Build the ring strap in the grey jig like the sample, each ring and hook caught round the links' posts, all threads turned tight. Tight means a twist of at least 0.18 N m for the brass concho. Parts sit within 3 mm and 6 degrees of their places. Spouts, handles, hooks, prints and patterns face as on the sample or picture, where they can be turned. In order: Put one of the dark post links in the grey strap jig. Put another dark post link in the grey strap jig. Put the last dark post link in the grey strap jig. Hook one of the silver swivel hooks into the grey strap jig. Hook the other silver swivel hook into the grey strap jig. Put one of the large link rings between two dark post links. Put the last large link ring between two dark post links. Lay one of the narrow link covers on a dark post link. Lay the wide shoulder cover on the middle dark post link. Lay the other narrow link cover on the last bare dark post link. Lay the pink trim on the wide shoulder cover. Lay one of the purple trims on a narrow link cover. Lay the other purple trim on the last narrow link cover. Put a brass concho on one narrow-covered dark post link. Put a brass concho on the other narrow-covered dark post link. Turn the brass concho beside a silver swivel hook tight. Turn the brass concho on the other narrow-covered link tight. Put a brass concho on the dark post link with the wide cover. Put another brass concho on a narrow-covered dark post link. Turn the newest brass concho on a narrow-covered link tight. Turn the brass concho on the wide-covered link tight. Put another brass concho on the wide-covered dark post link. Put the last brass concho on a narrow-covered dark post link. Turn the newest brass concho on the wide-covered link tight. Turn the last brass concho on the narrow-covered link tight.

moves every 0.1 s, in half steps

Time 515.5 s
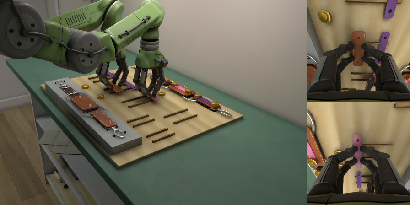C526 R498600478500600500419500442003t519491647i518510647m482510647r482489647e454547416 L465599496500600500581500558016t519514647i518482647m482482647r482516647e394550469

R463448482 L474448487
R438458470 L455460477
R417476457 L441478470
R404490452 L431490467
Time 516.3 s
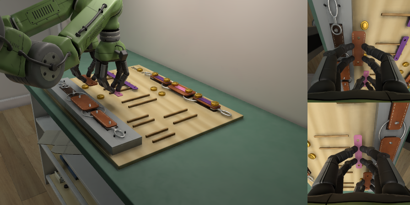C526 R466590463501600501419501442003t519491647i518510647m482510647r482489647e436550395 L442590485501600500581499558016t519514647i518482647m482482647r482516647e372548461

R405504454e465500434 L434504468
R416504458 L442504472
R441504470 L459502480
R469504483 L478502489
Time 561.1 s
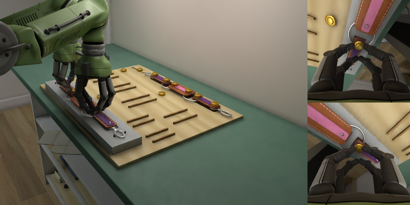C526 R460593432497599488597500476015t518485646i518516646m482505646r482493646e425534372 L432593473490599507444500417018t519517647i518482647m482493647r482506648e364550459

R486502505500608500500t500504499i500493498m500492497r500508497 L510500508500608500500t500493498i500510497m500508496r500491495
R487502509500622500500t500504499i500493498m500491496r500510496 L512502506500620500500i500508497r500491495
R488502511500624500500t500504498i500491497m500489495r500511495 L514502503500624500500t500496499i500509497m500510496r500490495
R490502514501624502500t500505498i500490496m500488494r500512494 L514502500502624499500t500495498i500510496m500511495r500488494
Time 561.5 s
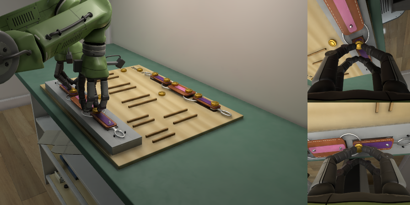C526 R458592434490599494553500415010t518489645i518515646m482505646r482494646e424538372 L435592475497599511402500479009t519512645i518487646m482493646r482505646e362549459

R493502515499624503500t501506498i500488496m500487494r500513494 L512502496502624499500t500494498i500511496m500512494r500487494
R499502516499624503500t500507497i500487495m500486493r500514493 L513502494500624500500t500493497i500512495m500514493r500486493
R501502516498624501500t500508497i500486495m500484492r500515493 L512502492501624502500t500492497i500514495m500515493r500485493
R505502514500624500500t500509496i500485494m500483491r500517492 L509502489500624500500t500491496i500515493m500516492r500484491
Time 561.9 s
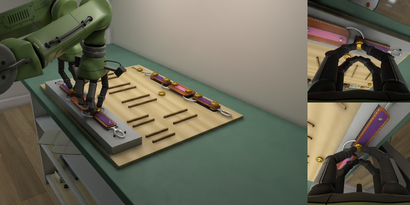C526 R457592438489599505459500409010t518489645i518514646m482505646r482494646e423543371 L438592474508599509429500570009t519512645i518487646m482494646r482505646e359548459

R508502512500626500500t500510496i500484493m500482491r500518491 L507502485500626500500t499490496i500516493m500517492r500482491
R510502510501626502500t500511495i500482492m500481490r500519490 L503502486500626500500i500517492m500518491r500481490
R513502508501624502500m500480489r500520490 L500502486500624500500t499488495i500518491m500519490r500480489
R515502504500624500500t500512494i500480491m500479488r500521488 L497502485499622498500i500520491m500520489r500479488
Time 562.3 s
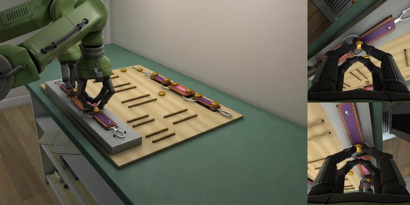C526 R460592440497599512403500474010t518488645i518514646m482505646r482494646e422546368 L439592470511599499509500600009t519512645i518487646m482494646r482504646e358547458

R516502501500624500500t500513494i500479490m500478487r500522488 L495502486499624498500t500487494i500521490m500522488r500478487
R516502499500624500500t501514493i500478489m500476486r500523487 L492502488500624500500t500486493i500522489m500523487r500477486
R515502494500624500500t501515492i500477488m500475485r500524485 L490502490500624500500t500485493i500523489m500524487r500476486
R513502491500624500500t501516492i500476487m500474484r500525485 L487502492500624500500t499484492i500524487m500525485r500475484
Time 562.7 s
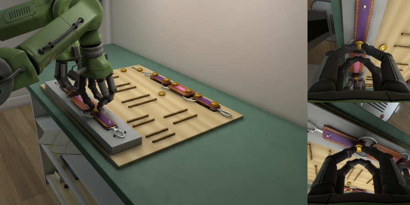C526 R463592439507599510419500558009t518488645i518514646m482504646r482494646e422547368 L438592468506599491583500556009t519512645i518487646m482494646r482504646e360545458

R509502489500622500500t500517492i500474487r500527484 L487502495500622500500t499483492i500526487m500526485r500474484
R506502488502606499500t500517491i500473486m500472482r500527483 L488502496498606501500t499483491i500527486m500527484r500473483
R505502489502586499500t500518490i500472485m500471481r500528482 L490502500498586501500t499482491i500528485m500528483r500472482
R503502491500576500500t500519490i500471484m500470480r500529481 L490502500497576499500t499481490i500529484m500529482r500471481
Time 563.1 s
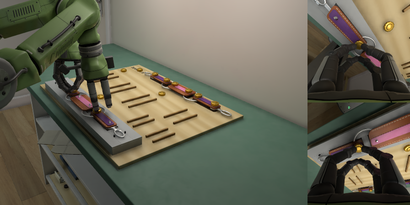C526 R464593437512599503474500597009t518488645i518514646m482504646r482495645e423548368 L435592467498599489600501491009t519512645i518487646m482494646r482504646e362542458

R502502489500574500500t500520489i500470483m500469479r500530480 L491502501499574498500t500480490i500530483m500530481r500470480
R499502488500572500500t500521489i500469482r500531479 L491502501500572500500t500479489i500531482m500531480r500469479
R499502488500572500500t501521488i500468481m500468477r500532478 L492502503500572500500i500532481m500532479r500468478
R498502489500572500500t501522487i500467480m500467476r500533477 L493502505498574501500t499478488i500533480m500533478r500467477
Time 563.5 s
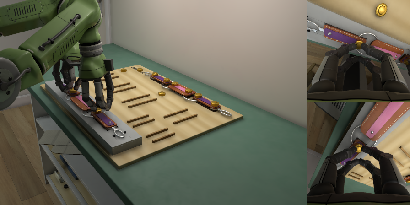C526 R464593435512599497526500597009t518489645i518514646m482504646r482495645e424549370 L433592468493599491582500443009t519512645i518487646m482495645r482504646e363539459

R496502491500574500500t501523487i500466479m500466475r500534476 L493502505498574501500i500534479m500533477r500466476
R493502490500574500500i500465478m500465474r500535475 L495502506500574500500t499476487i500535478m500534476r500465475
R493502490498572501500t500524486i500464477m500464473r500536474 L495502506500574500500t499476486i500536477m500535475r500464474
R492502491498572501500t500525485i500463476m500463472r500537473 L496502505498572501500t499475486i500537476m500536474r500463473
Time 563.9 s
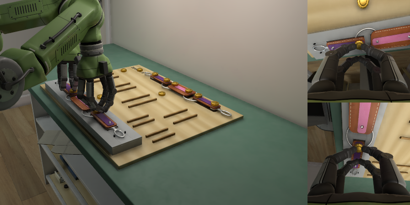C526 R463593433508599491575500566009t518489645i518514646m482504645r482495645e425550372 L432592470489599496536501407009t519512645i518487646m482495645r482504646e363536459

R493502493500574500500t500526485i500462475m500463471r500538472 L497502507498572501500t499474485i500538475m500537473r500462472
R491502494500574500500t500527484i500461474m500462470r500538471 L497502507498574501500t499474484i500539473m500538471r500462470
R491502494500572500500t501527483i500460473m500461469r500539470 L499502506500574500500t500473483i500540472m500539470r500461469
R491502497498564501500t501528483i500459472m500460468r500540469 L501502504500564500500t500472483i500541472m500539469r500460468
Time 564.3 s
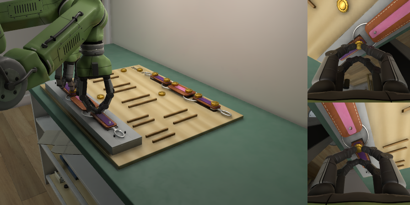C526 R462593432503599489597500526009t518489645i518514646m482504645r482495645e426550373 L431592472488599501492500400009t519512645i518487646m482495645r482504646e363534459

R492502496498552501500t501529482i500459471m500459467r500540468 L501502504500554500500t499471482i500542470m500540468r500459467
R493502497498532501500t500529481i500458469m500459465r500541466 L501502502498534501500m500541467r500459466
Rt500530480i500457468m500458464r500542465 Lt499470481i500543468m500542466r500458464
R499502498500502500500 Lt499469480i500544467m500542465r500457463
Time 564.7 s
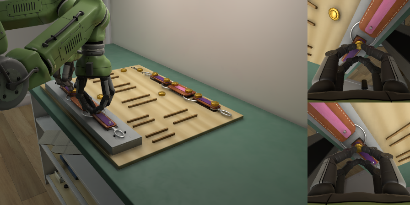C526 R460593432499599488600500494009t518489645i518514646m482504645r482495645e426550374 L432592473489599505460500408009t519512645i518487646m482495645r482504645e362533459

hold
hold
L499500498500500500500
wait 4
Rt500525485i500462476m500465473r500535474 Lt499474485i500538475m500536474r500464473
Rt500511495i500480491m500487491r500513491 Lt499489495i500519491m500514491r500487491
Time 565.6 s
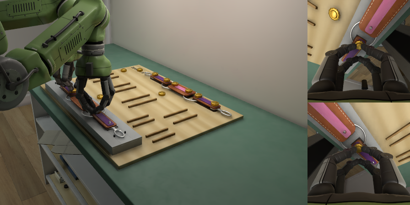C526 R460593432499599488600500494009t518489645i518514646m482504645r482495645e426551374 L432592473489599505460501408009t519512645i518487646m482495645r482504646e362533459

Rt500497501i500499500m500509500r500491500 Lt500502501i500500499m500492500r500510500
Rt501494501i500503501m500514501r500486501 Lt500505501i500496501m500487501r500515501
Rt501494502m500513502 Lt499506502i500495501m500487502
Rt501494502i500504502r500492502 Lt499506502m500492502
